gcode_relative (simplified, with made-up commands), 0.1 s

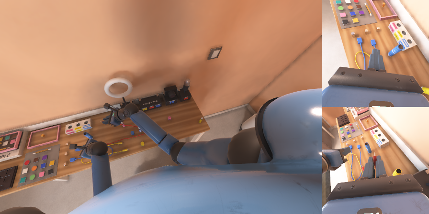R 508 200 980, 26 77 -58, 95 -31 0, 10. L 411 362 905, 40 65 -65, 86 -50 3, 0. Base. Camera 96 -21 1656, 51 -16 -85, -30 -95 0

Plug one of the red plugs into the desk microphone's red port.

T1 G91 G1 X3.7 Y-12.2 Z19.0 A0.6 B-0.2 C-2.7 S0.2
T2 G91 G1 X3.4 Y-0.5 Z-1.3 A-0.6 B0.7 C1.6 S0.0
